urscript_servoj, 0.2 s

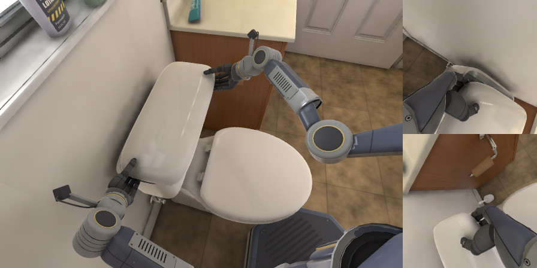R joints -43 67 69 55 -26 -56 94, 732 42 315, 59 78 -20, 27 -42 -87, 46, tips 18 23 124, 20 89 125, 3 80 126, -13 73 122, -28 86 110. L joints 73 40 -38 83 62 -83 89, 536 430 316, 66 -72 -22, -24 -48 85, 46, tips 18 -23 124, 20 -88 125, 2 -80 127, -12 -74 121, -27 -85 110. Torso joints 408. Camera 196 359 884, 48 -23 -84, -51 -86 -5
servoj([-0.7433, 1.1625, 1.2123, 0.9584, -0.4570, -0.9804, 1.6342]) # right
rq_move(132) # right
set_thumb([0.018, 0.023, 0.124]) # right
set_index([0.020, 0.089, 0.125]) # right
set_middle([0.003, 0.080, 0.126]) # right
set_ring([-0.013, 0.073, 0.122]) # right
set_little([-0.028, 0.086, 0.110]) # right
servoj([1.2660, 0.6924, -0.6589, 1.4461, 1.0837, -1.4509, 1.5617]) # left
rq_move(133) # left
set_thumb([0.018, -0.023, 0.124]) # left
set_index([0.020, -0.088, 0.125]) # left
set_middle([0.002, -0.080, 0.127]) # left
set_ring([-0.012, -0.074, 0.121]) # left
set_little([-0.027, -0.085, 0.110]) # left
set_torso([0.408])

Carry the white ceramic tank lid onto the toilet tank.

servoj([-0.6859, 1.2010, 1.1800, 0.7614, -0.5154, -0.8570, 1.7232]) # right
rq_move(171) # right
set_thumb([0.019, 0.061, 0.108]) # right
set_index([0.020, 0.057, 0.121]) # right
set_middle([0.005, 0.060, 0.121]) # right
set_ring([-0.013, 0.067, 0.120]) # right
set_little([-0.028, 0.088, 0.109]) # right
servoj([1.2181, 0.7650, -0.6301, 1.2905, 1.1186, -1.3931, 1.4821]) # left
rq_move(172) # left
set_thumb([0.020, -0.061, 0.109]) # left
set_index([0.020, -0.056, 0.120]) # left
set_middle([0.005, -0.058, 0.121]) # left
set_ring([-0.012, -0.068, 0.120]) # left
set_little([-0.028, -0.088, 0.109]) # left
